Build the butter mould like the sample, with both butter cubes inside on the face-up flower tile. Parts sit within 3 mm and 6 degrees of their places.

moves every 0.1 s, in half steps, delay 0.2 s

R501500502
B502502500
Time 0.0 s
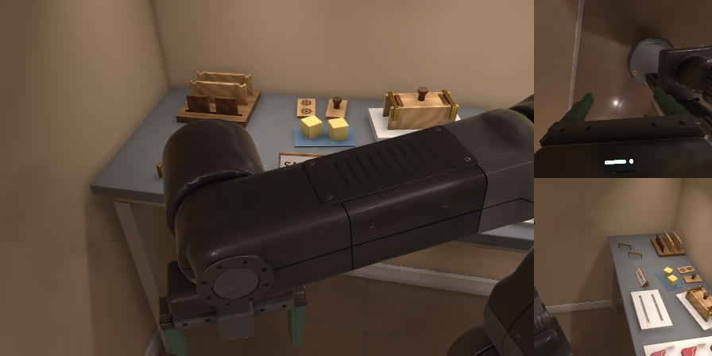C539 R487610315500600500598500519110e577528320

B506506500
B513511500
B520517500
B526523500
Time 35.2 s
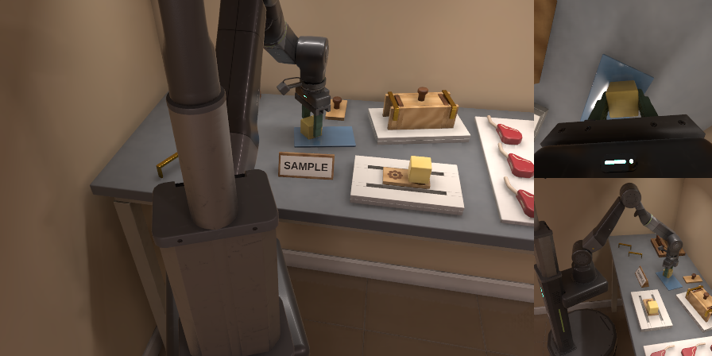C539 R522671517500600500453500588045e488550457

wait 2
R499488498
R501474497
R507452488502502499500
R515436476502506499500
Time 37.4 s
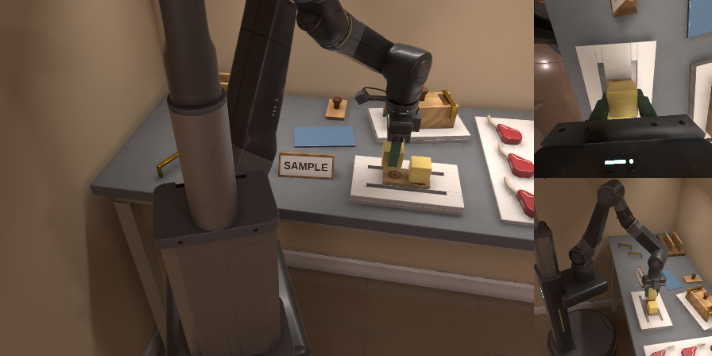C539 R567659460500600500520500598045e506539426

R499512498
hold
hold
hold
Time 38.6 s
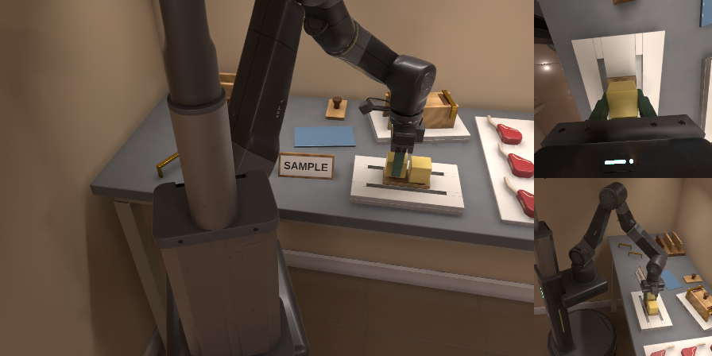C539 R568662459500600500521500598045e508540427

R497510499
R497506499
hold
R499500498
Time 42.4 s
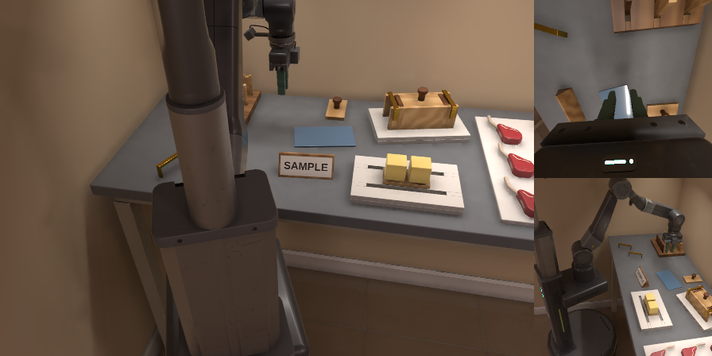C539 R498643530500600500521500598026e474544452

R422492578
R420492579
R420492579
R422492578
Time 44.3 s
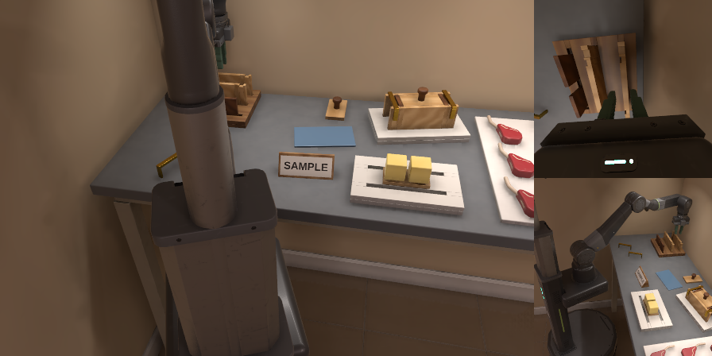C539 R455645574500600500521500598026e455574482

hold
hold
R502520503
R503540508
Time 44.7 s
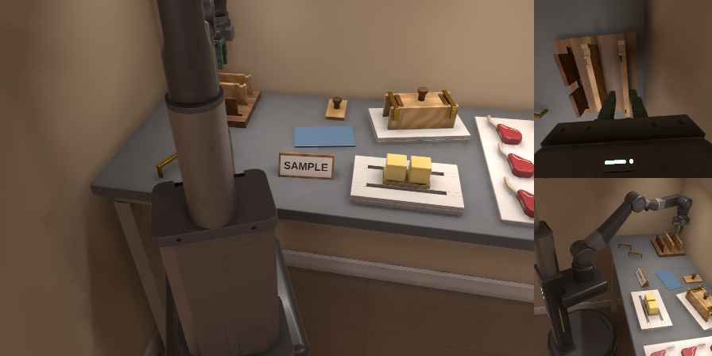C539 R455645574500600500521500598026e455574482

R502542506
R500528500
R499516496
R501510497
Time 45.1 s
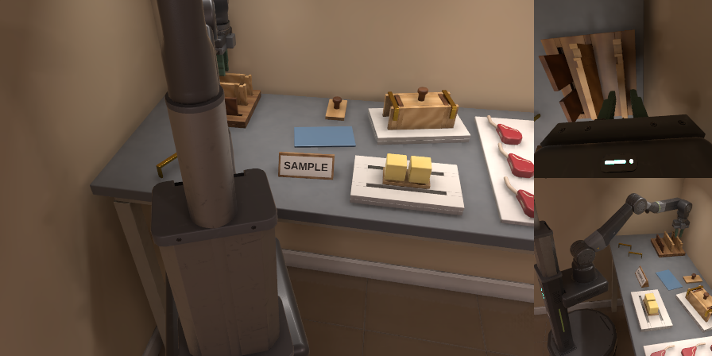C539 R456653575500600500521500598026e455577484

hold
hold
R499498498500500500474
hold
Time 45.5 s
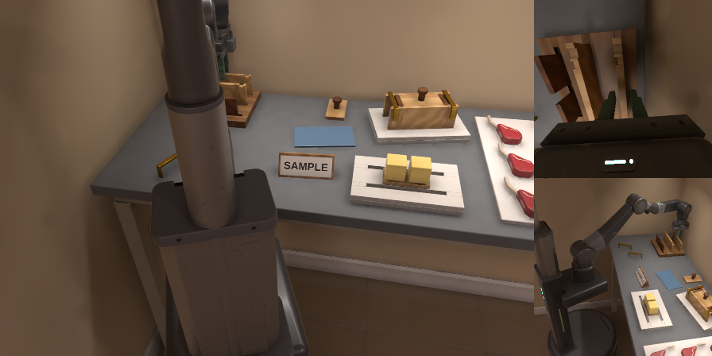C539 R456654575500600500521500598026e455577484

hold
R501498497
hold
hold
hold
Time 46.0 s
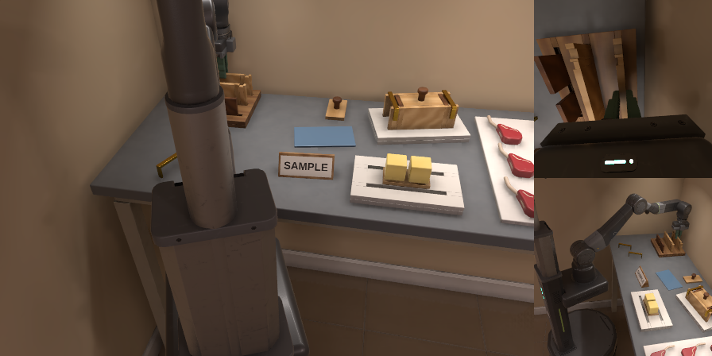C539 R456655575500600500521500598011e455578484

hold
R501486497
R501470497
R506442494
R516424485
R538420463
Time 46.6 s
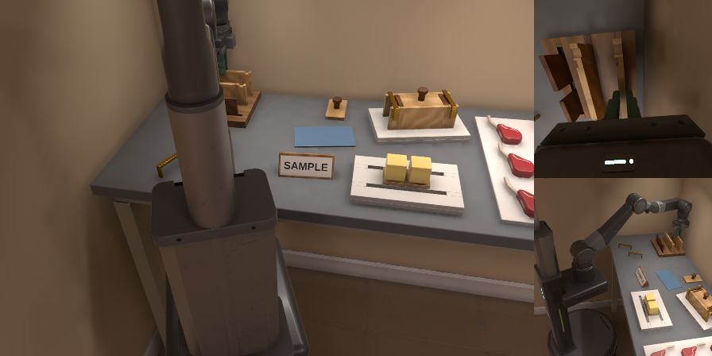C539 R456649575500600500521500598011e455576483

R558432443
R574450430
R580470426
R584486423
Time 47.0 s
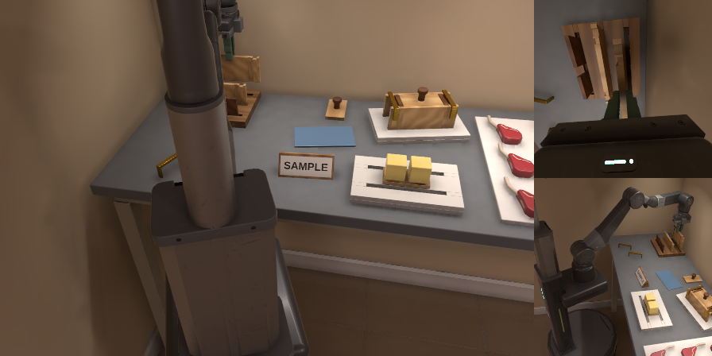C539 R467635565500600500521500598011e461562473

R584492421
R584498421
R584500421500500500500
R584502421
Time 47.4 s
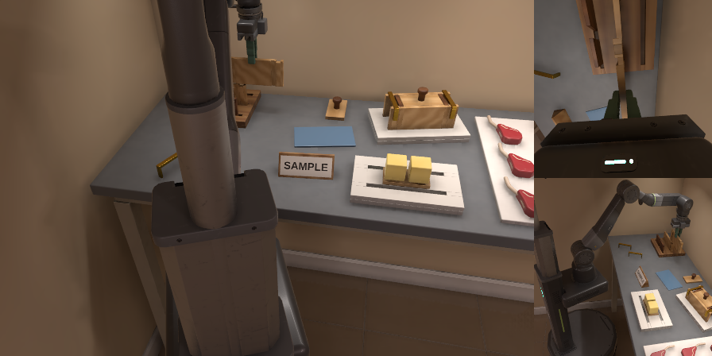C539 R485633549499600500521500598011e470550460

R584500421
R583500422500500500500
R583502422
R583502422
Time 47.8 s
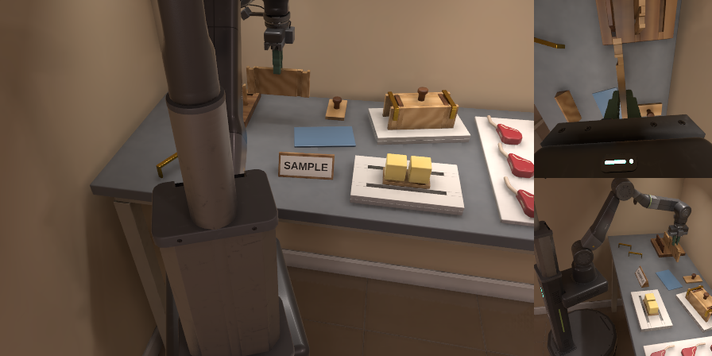C539 R503634532499600501521499598011e477543449

R583502422498500501500
R584502421
R584502421500500500500
R581502420
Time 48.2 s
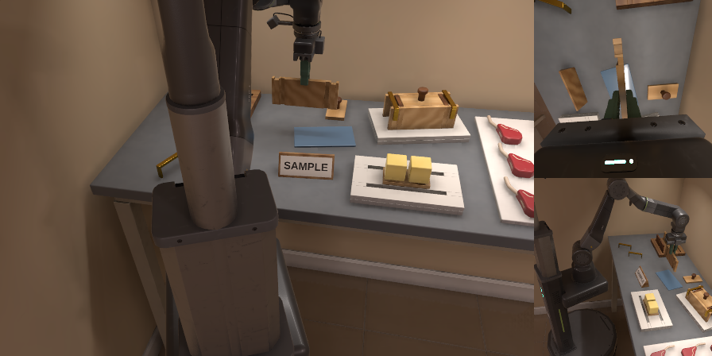C539 R522635516498600500521500598011e484539440

R581502420500500500500
R583502422
R583502422
R581502420500500500500
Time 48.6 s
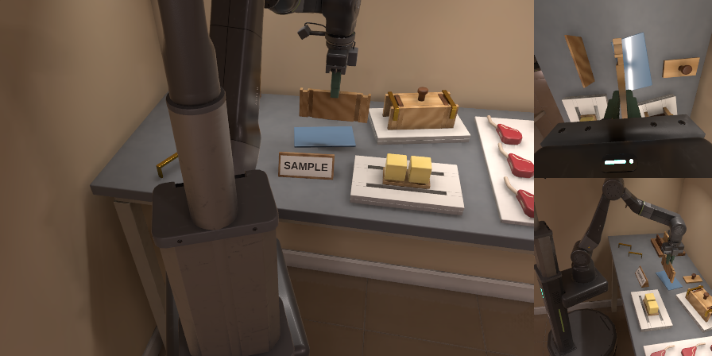C539 R540636500497600501521500598011e490537433

R581502420
R583502422
R581504423
R581508423
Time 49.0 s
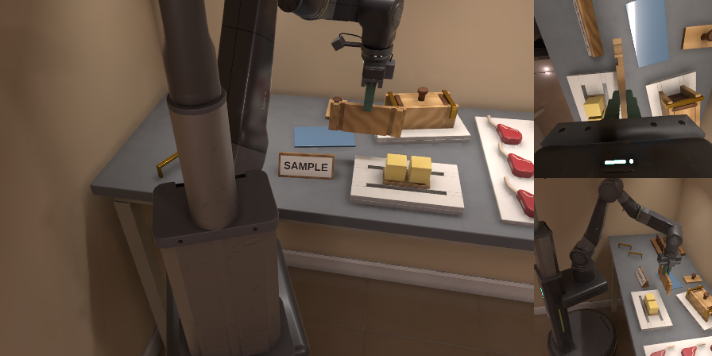C539 R558637483497600501521500598011e497537428

R577518428500500500500
R562532442
R541544461
R520540480
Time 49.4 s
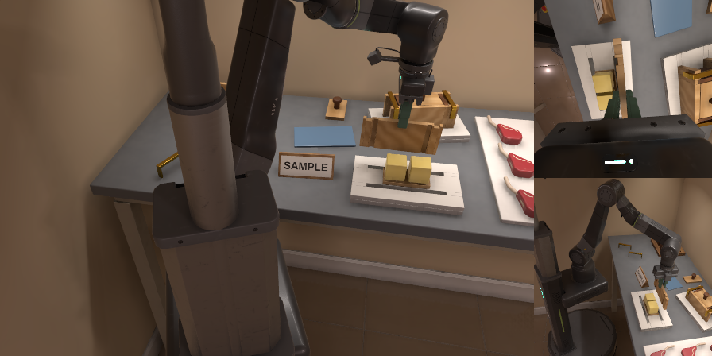C539 R574641468496600501521500598011e506539426

R504530492
hold
R497502499
hold
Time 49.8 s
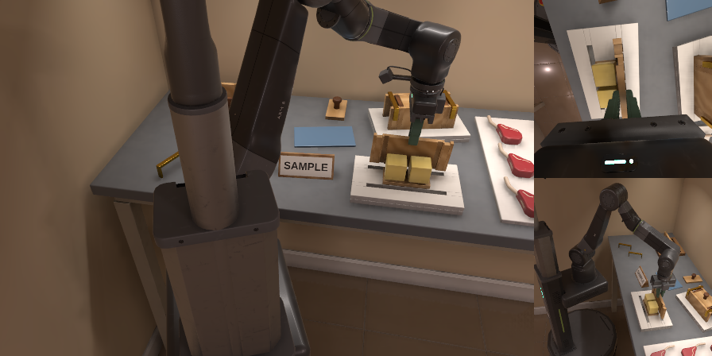C539 R577648466497600501521500598011e509540427

hold
hold
hold
R496498501
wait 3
R497500499
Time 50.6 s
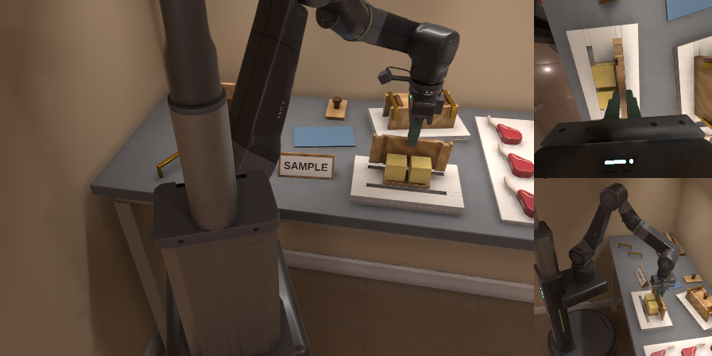C539 R577648466497600501521500598011e509540428

R497504499
R497506499
R497508499
R497508499
R499508498
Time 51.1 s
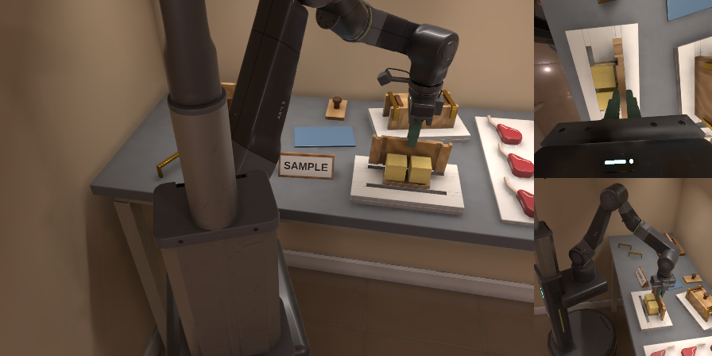C539 R576649466497600501521500598011e510541428

R499508498
R502506499
R502506499
R499506498
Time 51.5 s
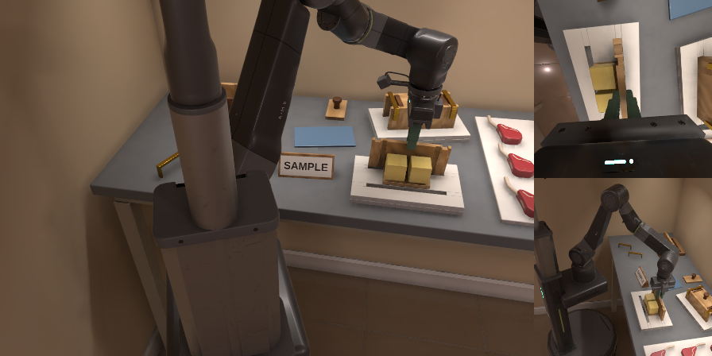C539 R576651466497600501521500598011e510541429

R497506499501500497500
R496506501499500496500
R496506501499500496500
R494508499499500496500
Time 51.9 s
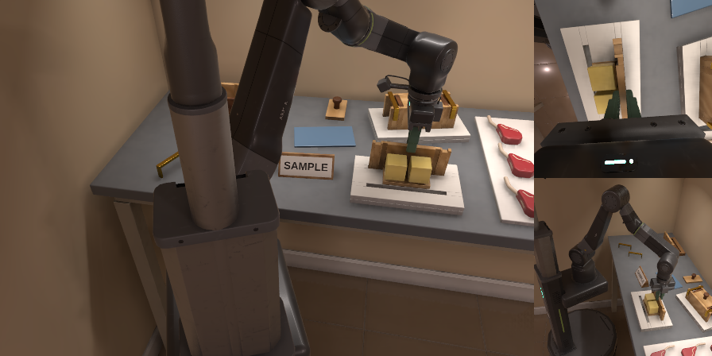C539 R577653466498600501521500598011e511542429

hold
R497502499
hold
hold
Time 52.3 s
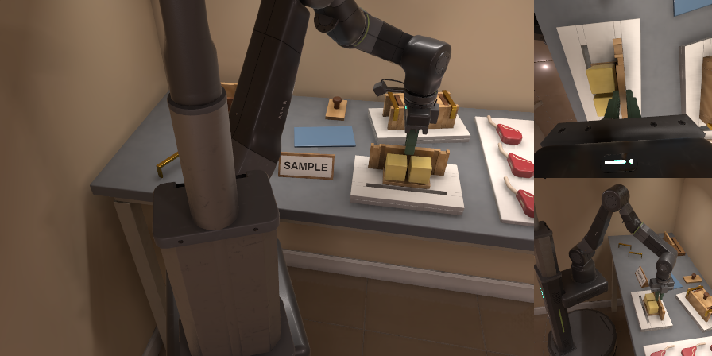C539 R576654466500600501521499598011e510541429

R499498498
hold
hold
R497498499
R497498499500500500510
R497498499500500500508
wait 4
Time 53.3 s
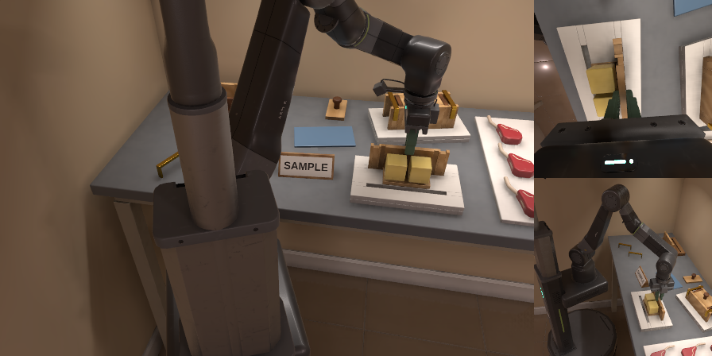C539 R576654466500600501521500598019e510541429

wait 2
R499488498
R496474501
R480460513
R461456528
R439466545
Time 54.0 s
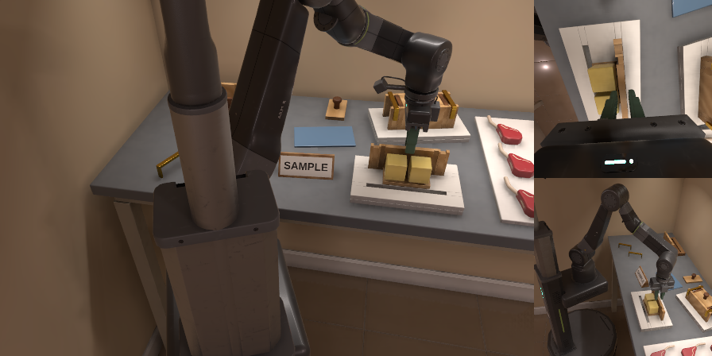C539 R576651466500600501521499598019e507540428

R420482557500500500507
R411490565
R410494567
R410496567
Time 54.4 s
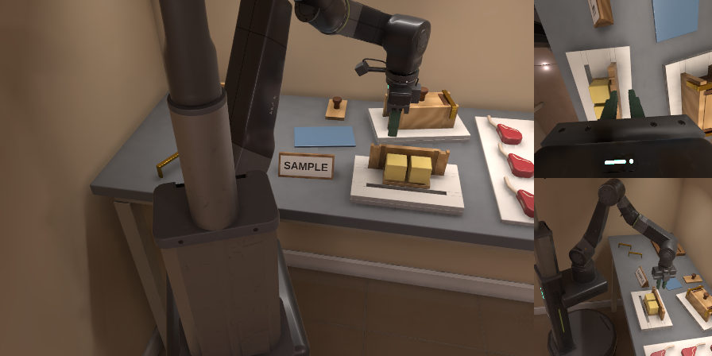C539 R562645477500600500521499598021e498537429

R410494567
R410494567
R410494567
R410496564
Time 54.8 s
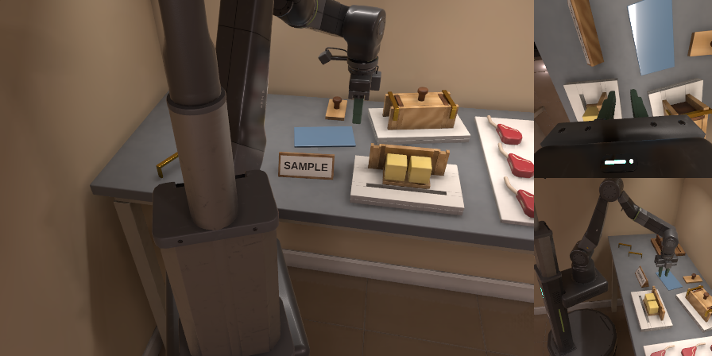C539 R543644491501600500521500598026e490536432

R410494564
R411494565
R410494567
R411494565
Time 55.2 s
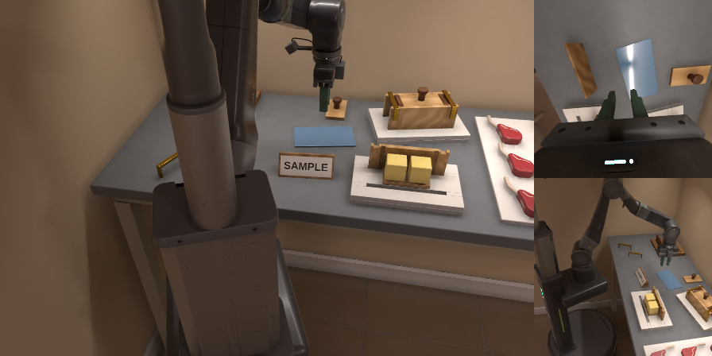C539 R524643506501600500521500598026e483537437

R410494564
R411494565
R411494565
R411496565
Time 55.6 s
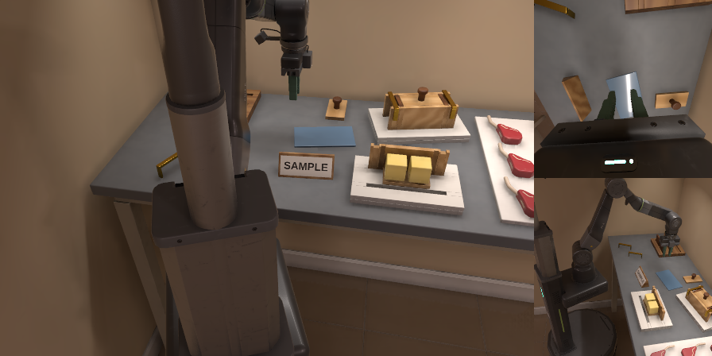C539 R505642520501600500521500598026e476540444

R410494564
R410494564500500500500
R410494564
R411494565
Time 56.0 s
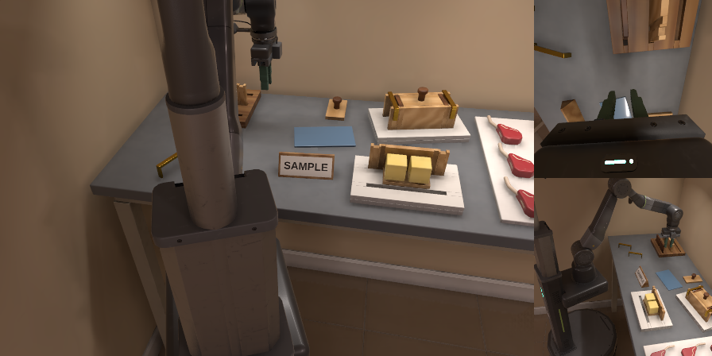C539 R486641534501600500521500598026e469544452

R413494564501500502500
R413496564
R416498562
R427508553
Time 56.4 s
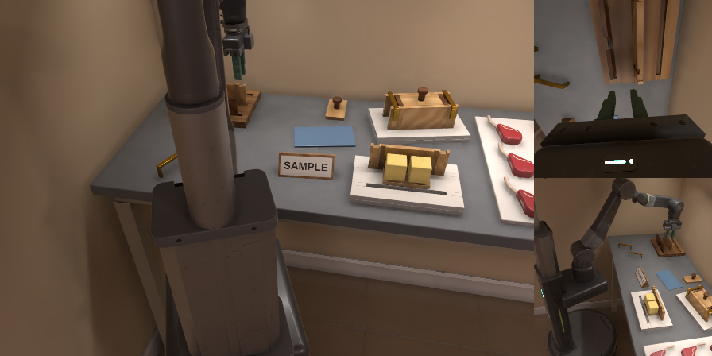C539 R467640548501600500521500598026e460552462

R443518540
R468522524
R487518509
R498510501
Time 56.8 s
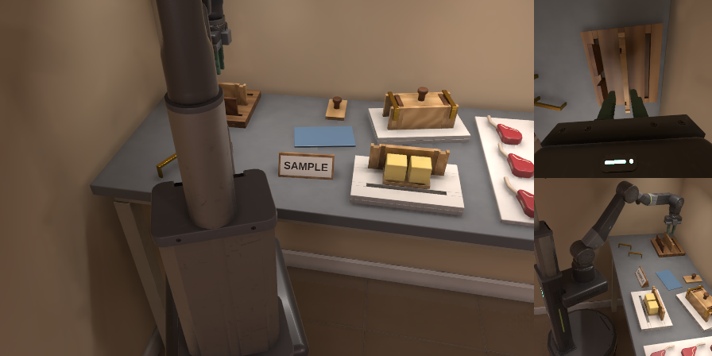C539 R453643559501600500521500598026e454560470

hold
hold
hold
hold
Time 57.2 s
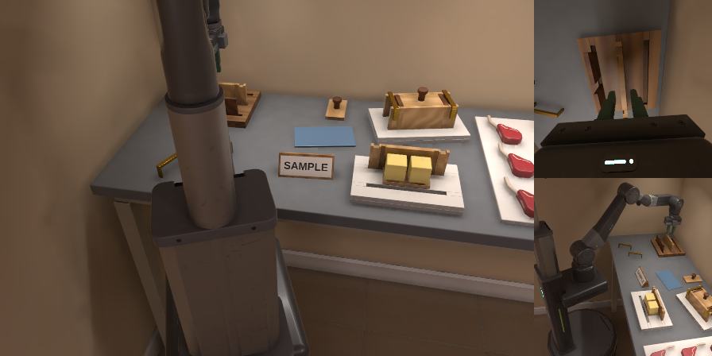C539 R452645560500600500521500598026e454561470

hold
R502498496
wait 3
R501520497
R501540497
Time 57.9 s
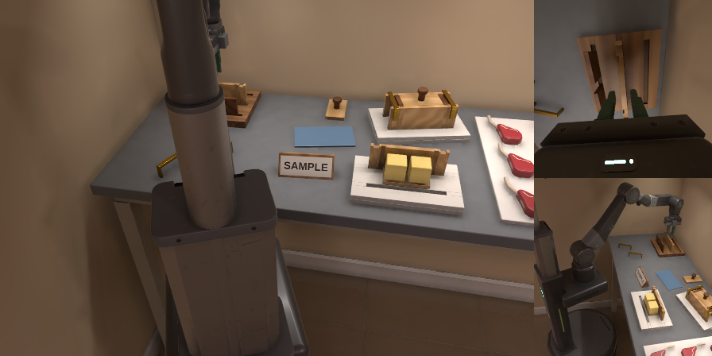C539 R452645560500600500521500598026e454560470

R502542499
R502530499
R501516497
R501508497
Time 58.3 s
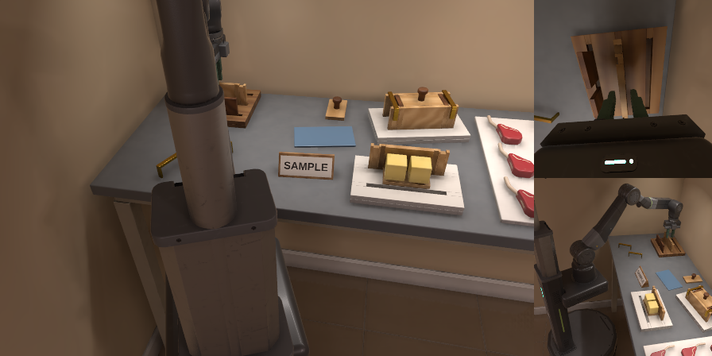C539 R452653560500600500521500598026e454563472

hold
hold
R501500497500500500474
hold
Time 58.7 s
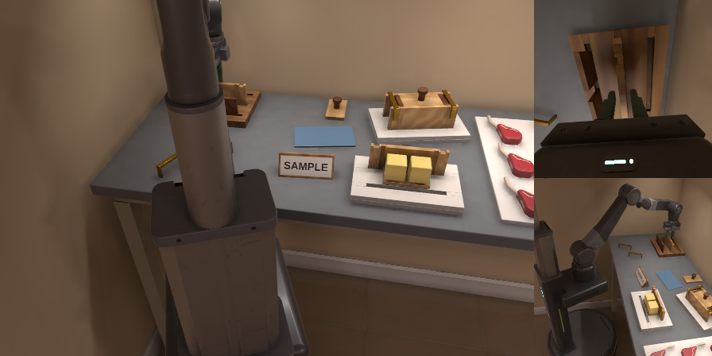C539 R452654560500600500521500598026e454563472

R499498498
hold
hold
hold
hold
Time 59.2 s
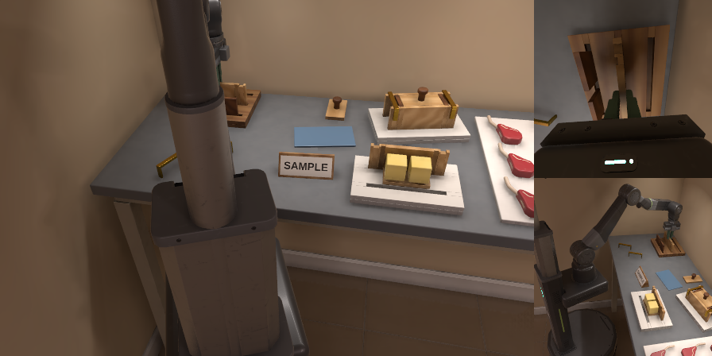C539 R452654560500600500521500598011e454563472

hold
R501486497
R501470497
R504444495500502500500
R509422492500504500500
R529410471500514500500
R550412453500526500500
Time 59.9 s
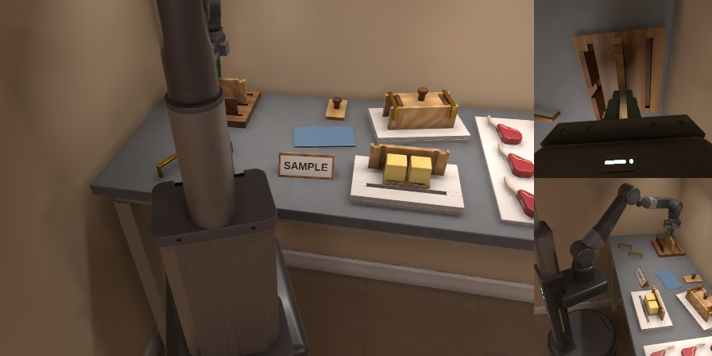C539 R453646559500600500522500597011e455560469

R572434431500540500500
R584464421500550500500
R590484415500558500500
R590490415500564500500
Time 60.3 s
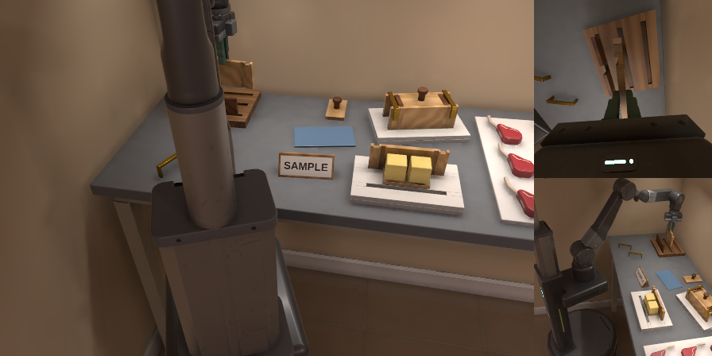C539 R464631548500600500544500590011e462547456

R589490413500568500500
R589490413500572500500
R591492413500574500500
R591492413500576500500
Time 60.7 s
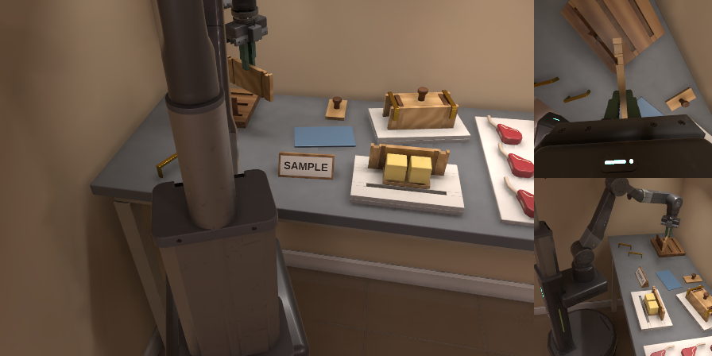C539 R484629530500600501580500559011e470539442

R590492415500580500500
R589490413500582500500
R591490413500582500500
R591490413500582500500
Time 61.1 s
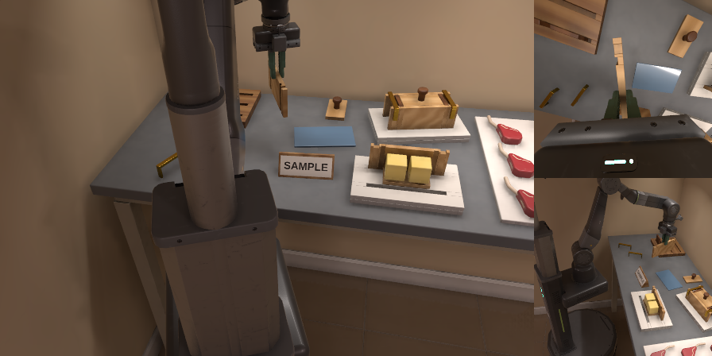C539 R503628512500600501600500506011e476533429

R590492415499580498500
R590492415499580498500
R590492415499580498500
R591492413501578497500
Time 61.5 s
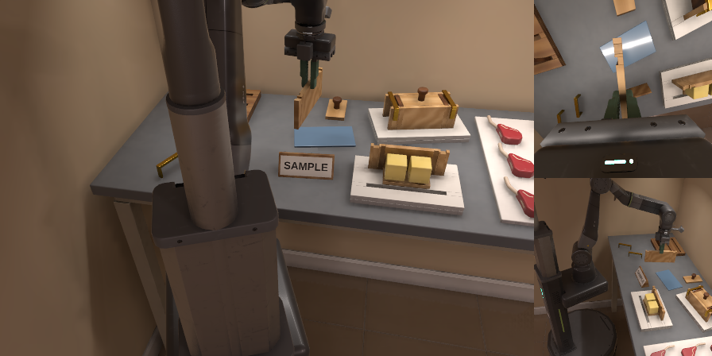C539 R523626494501600501586500448011e480531419

R591492413501576497500
R590490415499572498500
R590492415499568498500
R590496415499566498500
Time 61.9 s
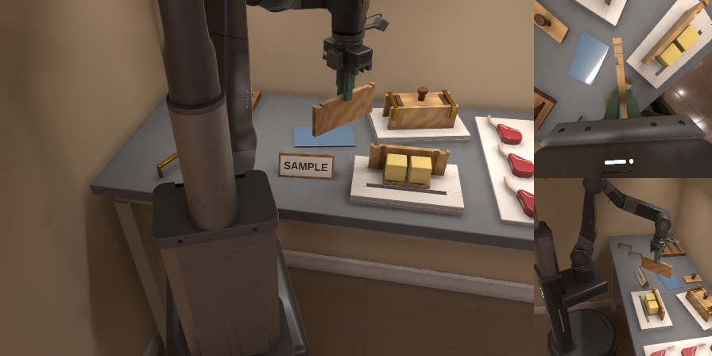C539 R542625476502600501543500410011e483530413

R590508415499560498500
R586526420499552498500
R573554433499540498500
R555578449499530498500
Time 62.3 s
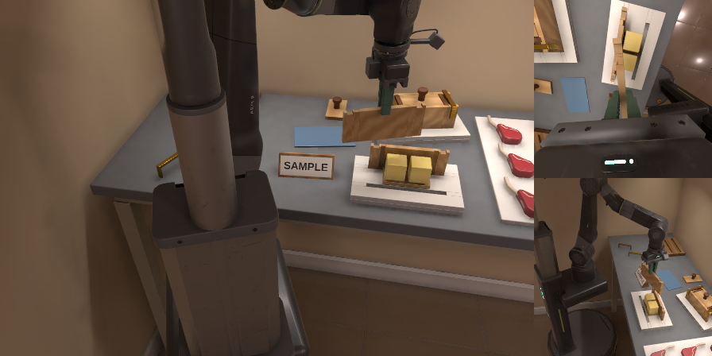C539 R562626458502600500498500400011e490531412

R532584469499518498500
R515574486
R504552495
R500532500500500500500
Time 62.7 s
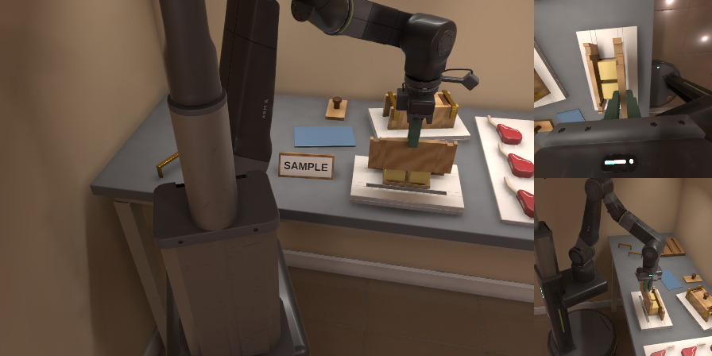C539 R572642449503600499479500402011e500534416

R498514501
hold
hold
hold
